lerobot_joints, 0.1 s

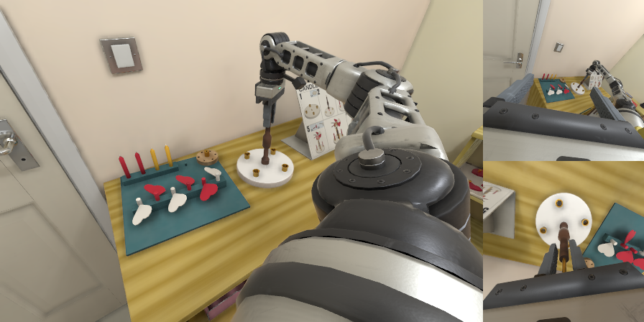R joints 64 87 -52 68 -96 100 155, 341 -635 192, -1 0 -100, -9 100 0, 24. L joints 61 33 13 127 -81 94 24, 345 166 499, 45 -88 -17, -86 -48 20, 110. Torso joints 421. Base. Head -58 37. Camera 87 -74 489, 43 -68 -60, -84 -54 0
{"right_j1.pos": 63.5, "right_j2.pos": 87.3, "right_j3.pos": -52.2, "right_j4.pos": 68.0, "right_j5.pos": -95.6, "right_j6.pos": 100.4, "right_j7.pos": 154.9, "right_grip.pos": 22, "left_j1.pos": 60.6, "left_j2.pos": 32.9, "left_j3.pos": 12.9, "left_j4.pos": 126.8, "left_j5.pos": -81.2, "left_j6.pos": 94.4, "left_j7.pos": 23.5, "left_grip.pos": 100, "t1.pos": 421.4, "forward.pos": 0.0, "left.pos": 0.0, "turn_left.pos": 0.0, "pan.pos": -57.6, "tilt.pos": 36.6}

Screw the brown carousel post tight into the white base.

{"right_j1.pos": 63.4, "right_j2.pos": 87.2, "right_j3.pos": -52.1, "right_j4.pos": 68.0, "right_j5.pos": -95.6, "right_j6.pos": 100.4, "right_j7.pos": 148.3, "right_grip.pos": 22, "left_j1.pos": 60.6, "left_j2.pos": 32.9, "left_j3.pos": 12.9, "left_j4.pos": 126.8, "left_j5.pos": -81.2, "left_j6.pos": 94.4, "left_j7.pos": 23.5, "left_grip.pos": 100, "t1.pos": 421.5, "forward.pos": -0.2, "left.pos": 0.1, "turn_left.pos": 0.0, "pan.pos": -57.6, "tilt.pos": 36.6}
